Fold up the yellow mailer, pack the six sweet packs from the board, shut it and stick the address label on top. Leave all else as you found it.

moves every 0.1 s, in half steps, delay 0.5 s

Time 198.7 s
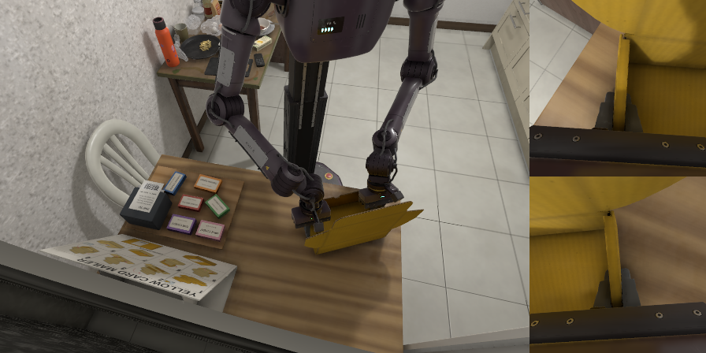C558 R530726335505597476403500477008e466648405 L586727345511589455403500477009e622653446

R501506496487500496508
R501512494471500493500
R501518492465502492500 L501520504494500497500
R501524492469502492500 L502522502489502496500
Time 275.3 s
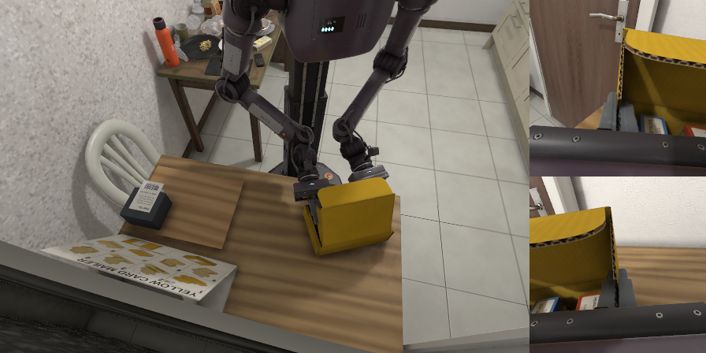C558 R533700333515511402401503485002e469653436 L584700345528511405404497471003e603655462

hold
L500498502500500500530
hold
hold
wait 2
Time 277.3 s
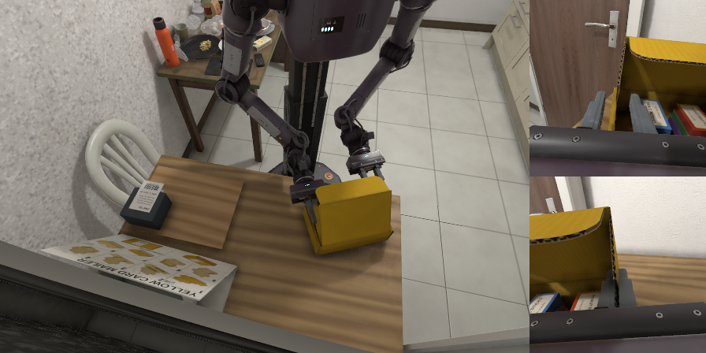C558 R533701334519504402402502481002e470654436 L585697362522514403402501478032e619649476

L495460469525536452500
L496462467524536454500
L492468464524538456500
L486478463523540461500e539488442
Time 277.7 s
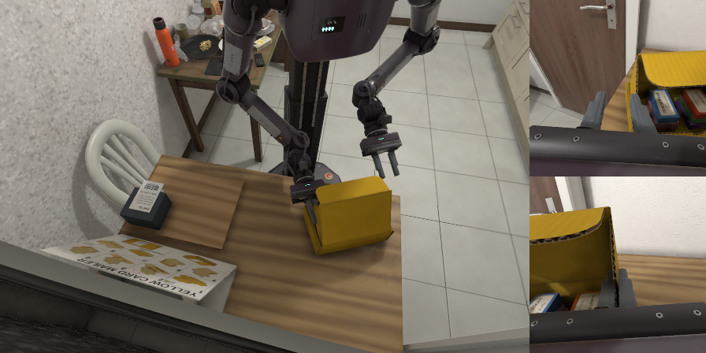C558 R533701334519504402402502481002e470654436 L590687364516535408402517490032e632644478

L484488465521538473500e547478443
L486494467517534485500
L485498471516532489500
L483502473518532489500
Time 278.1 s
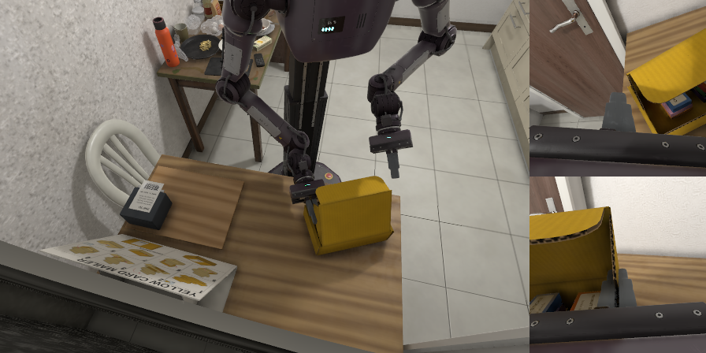C558 R533701334519504402402502481002e470654436 L590678357506549413416549522000e640642470

L481504470518534489500
L481506470518534489500
L477508470521534487500e455530423
L473512469524536488500e447526399
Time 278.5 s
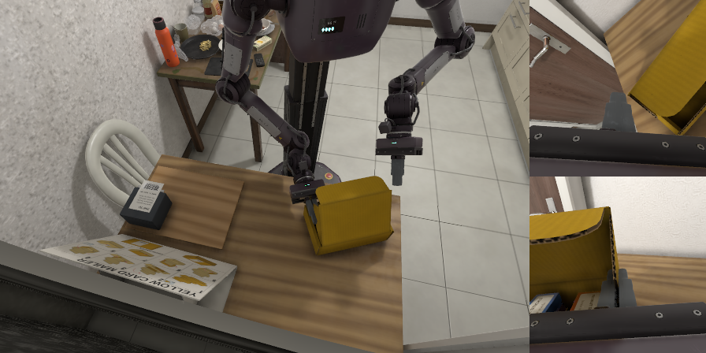C558 R533701334519504402402502481002e470653436 L587675349495562421439560551000e649638459

L468516472528532491500
L453528481535518500500
L441536491535506506500
L443536500532502506500
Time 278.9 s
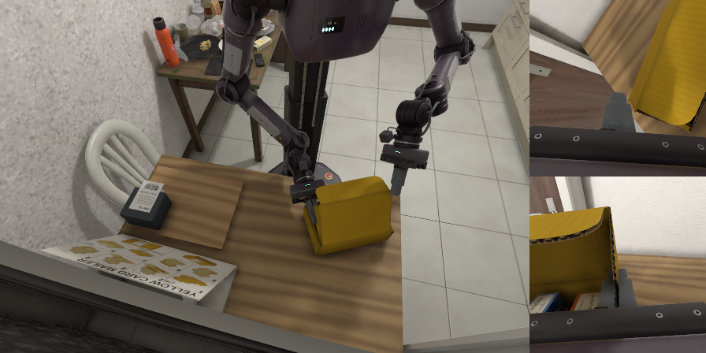C558 R533701334519504402402502481002e470653436 L583676341483572433460557572000e644642450

L456530508526502505500e467486443
L474522518514500502500e499488473
L492514521504500501500e510498502
L499506516
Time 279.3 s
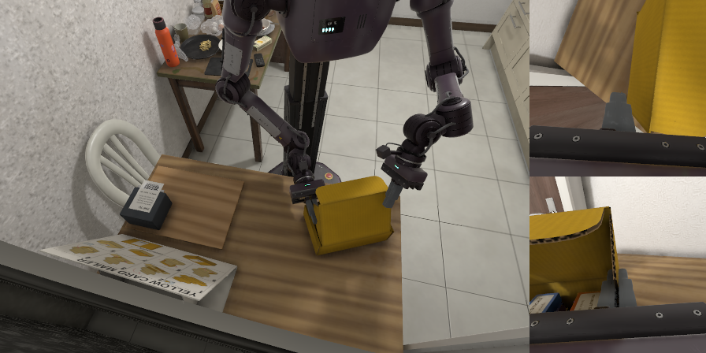C558 R533701334519504402402502481002e469654436 L576680335475585453479542588000e631646429

hold
L499502504
hold
R498500502500500500530
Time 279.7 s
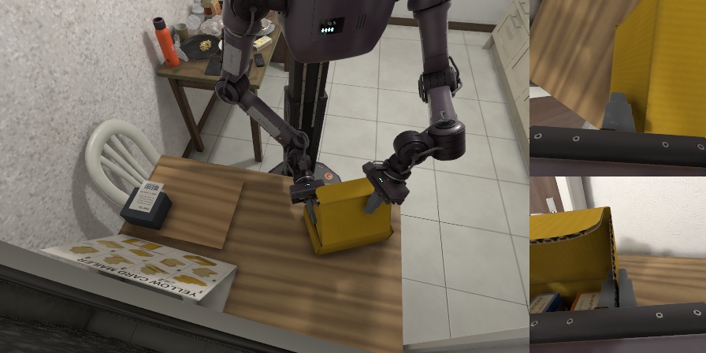C558 R533701334519504402402502481002e469654436 L566687336472591470479525595000e625645418

hold
hold
hold
hold
hold
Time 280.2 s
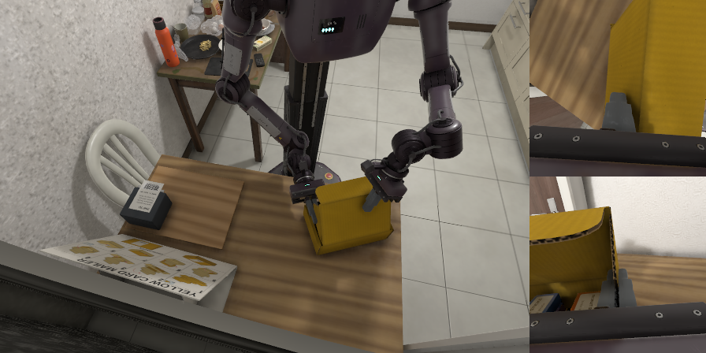C558 R533701335520503402402502480002e469654436 L566688337471591470479525595000e625645419

R498498510
R492498535500498500500
R487496561500496502500e471488523
R485496571501496504500e467484527
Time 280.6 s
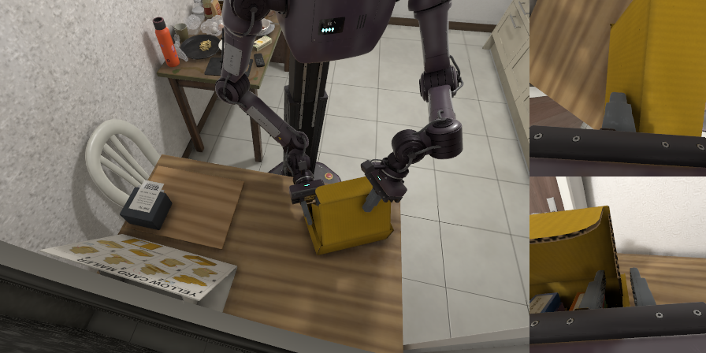C558 R533701335520504402402502480032e469654436 L566688337471591470479525595000e625645419

R485492571506498503468e464482530
R490486577515500505500
R500478581527500507500 L499502504
R515470576535500508500 L499506508
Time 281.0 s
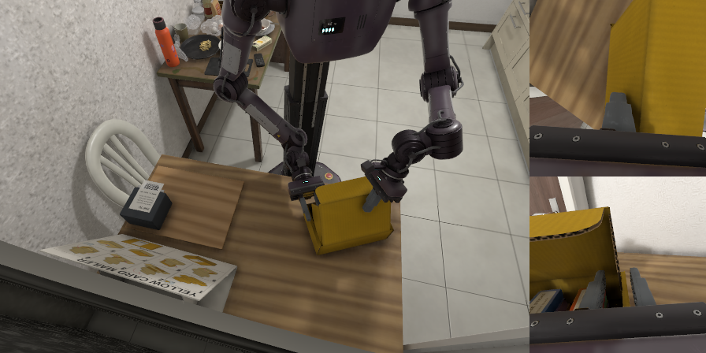C558 R532701339521504402402502480032e468653438 L566688337471591470479525595000e625645419

R534466561539500509500 L498510514
R556460540543500510500 L497514516
R569460520541500509500 L497514516
R568470508535500506500e564528505 L497514516
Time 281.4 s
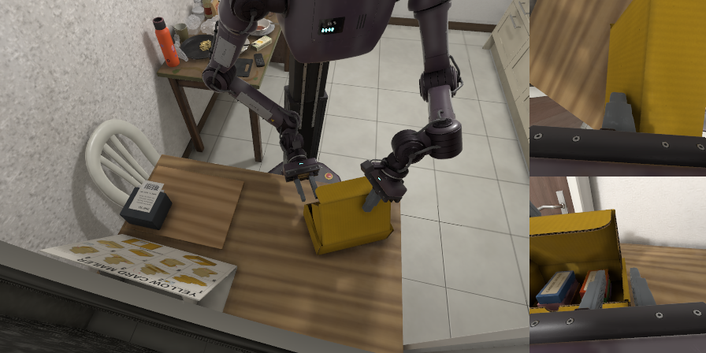C558 R529699356522514403402500478031e459648445 L566688337471591470479525595000e625645419

R560486496526500505500 L497514516
R551506485514500502500 L498514514
R539522476 L498512514
R521534475
